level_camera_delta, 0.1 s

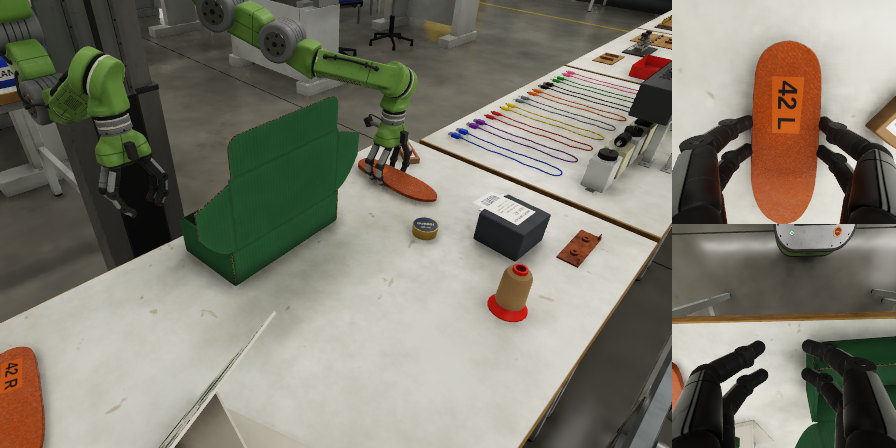R -379 537 780, 12 98 -12, 70 0 71, 40, tips 18 -28 146, 18 28 146, -18 28 147, -18 -27 147. L 156 643 1106, -1 100 0, 71 0 70, 69, tips 19 44 147, 18 -41 146, -18 -44 146, -18 46 147. Base. Camera 663, 2 60 80, 100 -3 0

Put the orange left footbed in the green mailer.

R500500500500500500501t500500500i500500500m500500500r500500500 L501457500500499500485t500489499i500523496m500524497r500473496 B500500500
